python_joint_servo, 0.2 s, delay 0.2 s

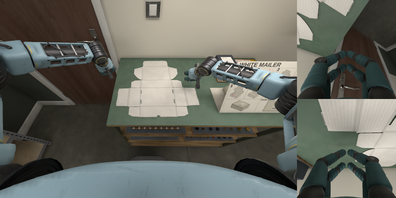R joints 78 47 -100 81 61 -47 -43, 632 -277 924, 50 1 -87, -1 100 0, 3, tips 19 -9 130, 19 10 130, -19 10 130, -19 -10 130. L joints 102 37 -124 86 70 -55 1, 628 250 990, 46 17 -87, -50 86 -10, 0, tips 19 8 129, 19 -8 129, -19 -8 129, -19 7 129. Torso joints 784. Base. Head 0 58. Camera 124 -1 1470, 53 0 -85, 0 -100 0
right.servo_j([1.353, 0.827, -1.743, 1.412, 1.073, -0.815, -0.749])
right.gripper.move(0.003)
right.move_thumb(0.019, -0.009, 0.130)
right.move_index(0.019, 0.010, 0.130)
right.move_middle(-0.019, 0.010, 0.130)
right.move_ring(-0.019, -0.010, 0.130)
left.servo_j([1.784, 0.648, -2.161, 1.498, 1.230, -0.962, 0.018])
left.gripper.move(0.000)
left.move_thumb(0.019, 0.008, 0.129)
left.move_index(0.019, -0.008, 0.129)
left.move_middle(-0.019, -0.008, 0.129)
left.move_ring(-0.019, 0.007, 0.129)
torso.move(0.784)
base.move(0.000, 0.000, 0.000)
head.move(0.001, 1.013)

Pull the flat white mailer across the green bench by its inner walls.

right.servo_j([1.340, 0.818, -1.747, 1.396, 1.063, -0.804, -0.743])
right.gripper.move(0.004)
right.move_thumb(0.019, -0.011, 0.131)
right.move_index(0.019, 0.010, 0.131)
right.move_middle(-0.019, 0.010, 0.131)
right.move_ring(-0.019, -0.010, 0.131)
left.servo_j([1.615, 0.480, -2.175, 1.398, 1.129, -0.744, -0.299])
left.move_thumb(0.019, -0.001, 0.126)
left.move_index(0.019, 0.004, 0.124)
left.move_middle(-0.019, 0.003, 0.124)
left.move_ring(-0.019, -0.004, 0.124)
head.move(0.002, 1.013)
